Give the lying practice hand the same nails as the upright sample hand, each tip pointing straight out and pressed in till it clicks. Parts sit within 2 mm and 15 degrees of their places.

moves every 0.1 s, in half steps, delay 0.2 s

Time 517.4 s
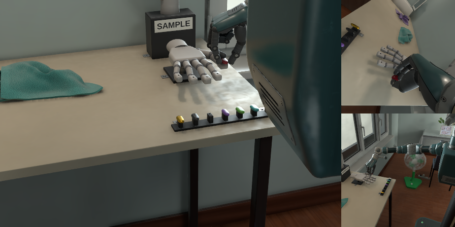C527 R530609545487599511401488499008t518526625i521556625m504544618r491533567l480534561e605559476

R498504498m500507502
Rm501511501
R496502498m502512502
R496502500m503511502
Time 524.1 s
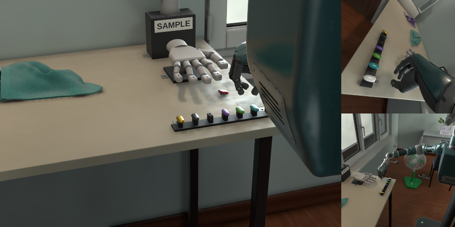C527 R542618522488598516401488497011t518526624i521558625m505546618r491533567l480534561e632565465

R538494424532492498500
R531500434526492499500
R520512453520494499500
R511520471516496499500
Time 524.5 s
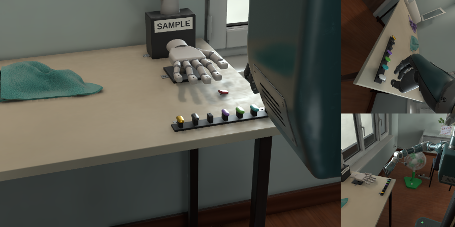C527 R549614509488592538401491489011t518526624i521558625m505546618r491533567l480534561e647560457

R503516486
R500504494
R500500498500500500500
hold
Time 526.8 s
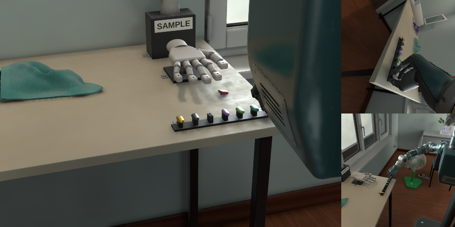C527 R552622505487588546401492486007t517529625i521554625m505546618r491533567l480534561e652563451

hold
R498498498
R498494498
R498490498
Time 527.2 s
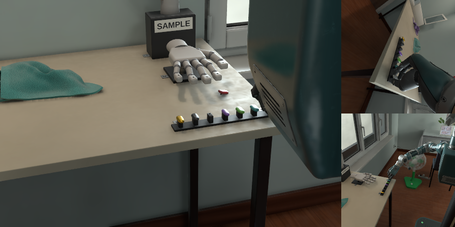C527 R552621505487588546401492486006t517530625i521554626m505546618r491533567l480534561e652563451

R498486496
R498480496
R498472500
R490458508494502498500
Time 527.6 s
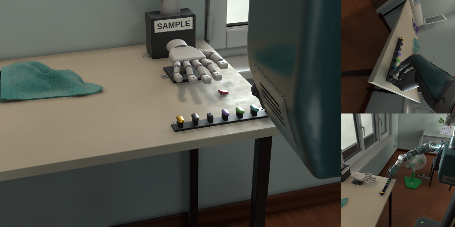C527 R552620504487588546401492486005t517530625i521554626m505546618r491533567l480534561e652562451

R477448517488502497500
R458448534482502497500
R442454549480504495500
R435464555480504495500
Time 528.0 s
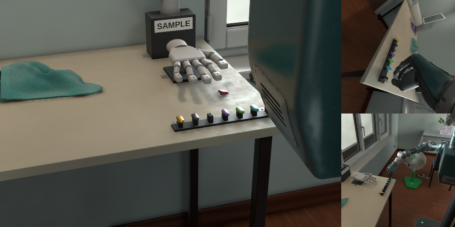C527 R550612506488590542401493487005t517530625i521554626m505546618r491533567l480534561e650559454

R435476555480504495500e417490556
R440486549482504497500e420492546
R446494543486504497500e426496536
R456498536488502499500e431498529
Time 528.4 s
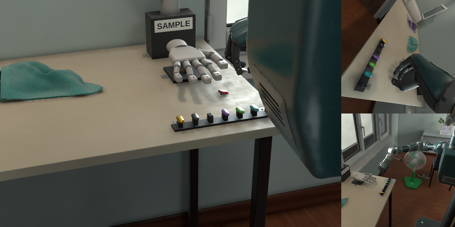C527 R537604518492596527401494491005t517530625i521554626m505546618r491533567l480534561e634557467

R463500530490502499500
R473506521492502498500
R483508513496502498500
R492504504498500500500
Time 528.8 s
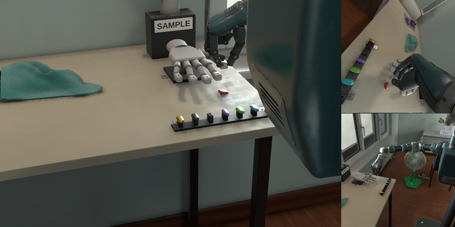C527 R527604526494598517400495493005t517530625i521554626m505546618r491533567l480534561e619556474

R496500500500500500500
R498500498
hold
hold
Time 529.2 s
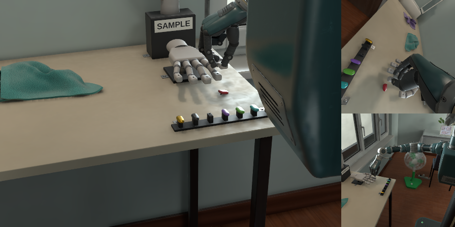C527 R525605528494599514400495494005t517530625i521554626m505546618r491533567l480534561e615557475

hold
R502506496508500504500
R504514494516500507500
R504518492518502507500
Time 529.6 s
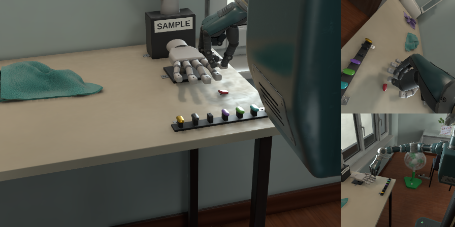C527 R525605528494599515400495494005t517530625i521554626m505546618r491533567l480534561e615557475

R500514494514502507500
R498510496500500502500
R498506500484500495500
R496502502480500493500
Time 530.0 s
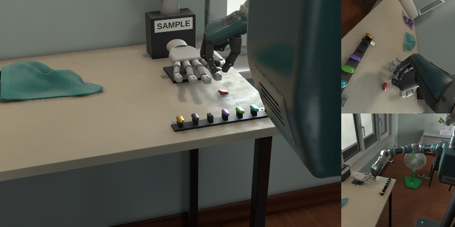C527 R525609528489596526401491494005t517530625i521554626m505546618r491533567l480534561e620560472

R496500500484500495500
R498500498490500497500
R500502496
R500502496498500500500
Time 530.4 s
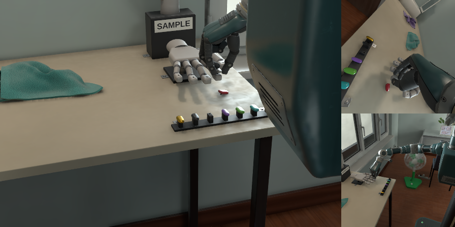C527 R525609528493599513400494495005t517530625i521554626m505546618r491533567l480534561e615560474

hold
Rt501499500i499500499m499500501
Rt502499500m499501502
Rt503499499
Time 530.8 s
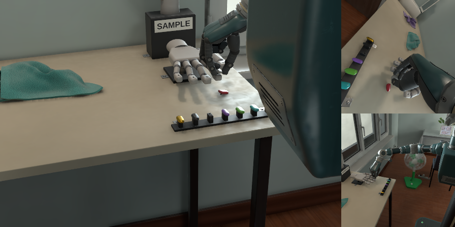C527 R525609528493599512400494495005t517530625i521554626m505546617r491533567l480534561e615560474

R498500498498500498500i500498499m500503503
R498502498496500498500t501501499i500497500m500504504
R498504498494500498500t499501500i501496499m501505503
R498506498492500498500i501496500m501506503
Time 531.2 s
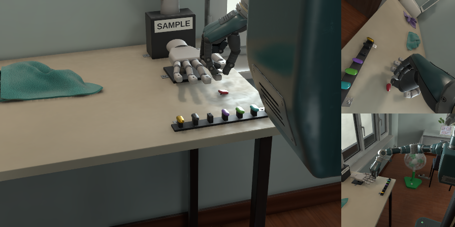C527 R525609528494599511400494495006t519529624i521555625m504545618r491533567l480534560e614560474

R498508498t497502501i501497500m501507503
R500508500498502498500t496503501i500499500m501508503
R500510500498502498500t496504501i499500500m499507504
R500512498498500498500t497505500i498501499m498505504
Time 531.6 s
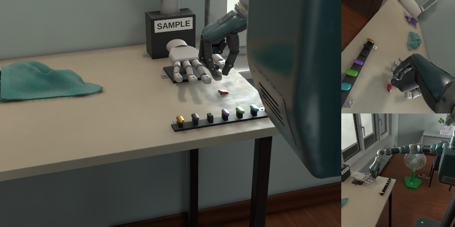C527 R525610528494600507400495496006t518529625i522553626m505547618r491533567l480534561e612560474

R500514498t500504499i498502499m497504505
R500516500t502502498i498504499m497503505
R500518500
R502518500t503500498i502498500m501502503
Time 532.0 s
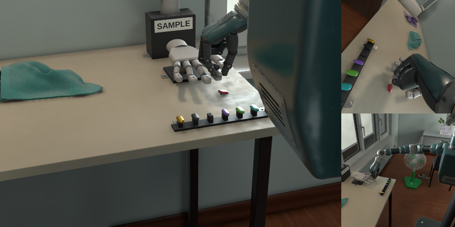C527 R525610527495600506400495496006t515530625i520555625m504546616r491533567l480534560e612560475

Rt504499499m500505506
Ri501497500m501509507
Ri500497500m503513510
Rt499501501i499496500m503518511
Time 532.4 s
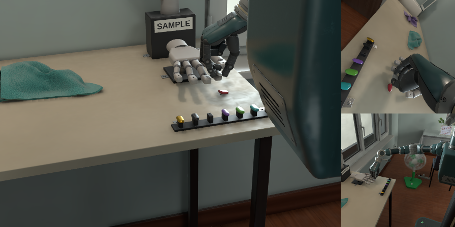C527 R525611528495600506400495496005t519529624i521555625m505542615r491533567l480534560e611560474

R500514494t497501501m502521511
R500516494498494496500i499494499m499523512
R500520492500488494500i499493497m497523511
R498522494500486492500i500493497m495523511
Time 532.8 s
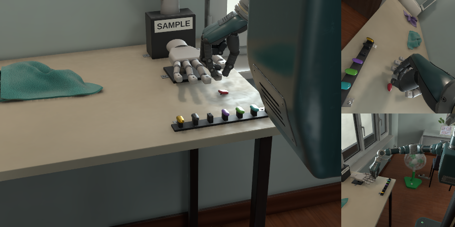C527 R525611528495600507400495496006t518529625i521556627m505544617r491533567l480534560e611560474

R500524496500486492500i501499499m493522511
R502522496500490494500t501502499i501500498m493518509
Rt501503499i501501498m496516509
Ri500499498m499514509
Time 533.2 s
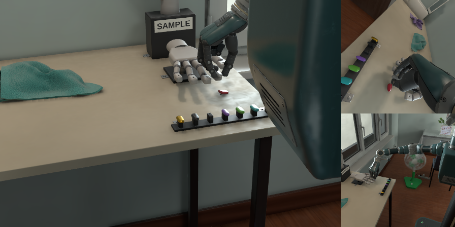C527 R525611528498600507401499486007t517529625i521554626m504548618r491533567l480534560e608560475

Rt501503499i499499500m501510508
Rt503497499i500504499m502507507
Rt503494499i500510499m502504506
Rt503491500i501511500m502502506
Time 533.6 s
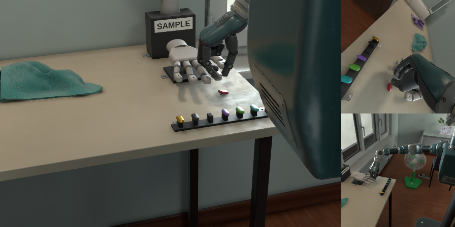C527 R525611528499600507401500485007t518530624i522555624m504548617r491533567l480534560e608560475

Rt500493501i501511501m501502506
Rt498500501i502511503m500503506
Rt498504500i503510504m498505505
Ri502504503m498507505
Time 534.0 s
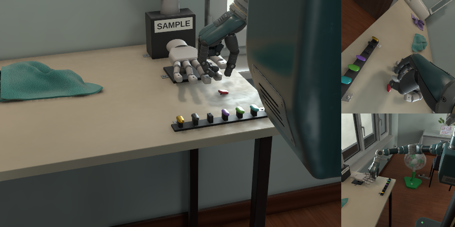C527 R524611528499600507401500485016t521521624i522560622m506545618r491533567l480534560e607559476

Ri502499502m497508504
Rt499501500i500497501m496509503
Ri499496502m497510504
Ri498500502m499512506
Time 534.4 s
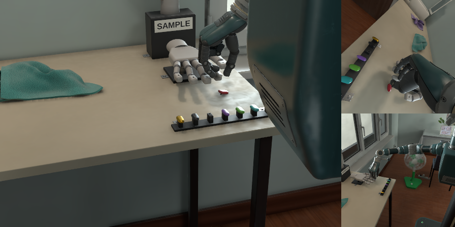C527 R525611528498600507401499485012t519525624i523559623m504545618r491533567l480534560e608560475

R502516498i498504502m500513509
Ri498507500m501511509
Ri499511499m502508508
R502506496i501511499m503506507
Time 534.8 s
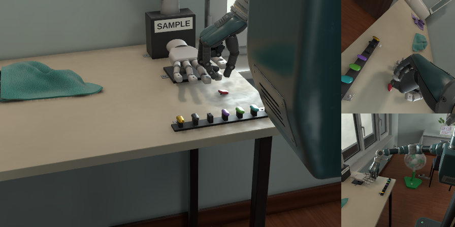C527 R525612528499600507401500485011t518525624i521556625m505547616r491533567l480534560e608560475

R502496496i503512499m502503506
R500486494i505510501m500502505e502488504
R500476492502500500500i505503502m498501504
R509466484510502501500i501494502m498498500
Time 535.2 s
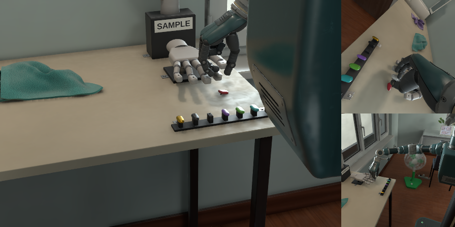C527 R525611528499600507401500485017t518525624i522566622m506548620r491533567l480534560e608559476

R522464467518502505500i497490501m499497496
R541480442524502509500i496492501
R552502423529502511500t500499500
R552522421529502511500i498498500m500500499e609510444
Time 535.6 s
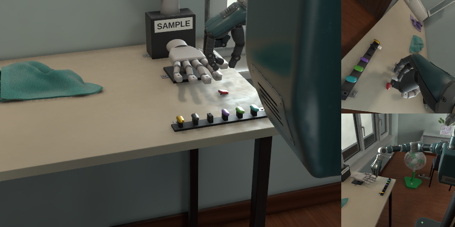C527 R529604523497599516401499486014t518525624i523562625m505547620r491533567l480534560e616556474

R544532428527500511500
R535536438522500509500
R528538451518500507500
R518536467514500505500
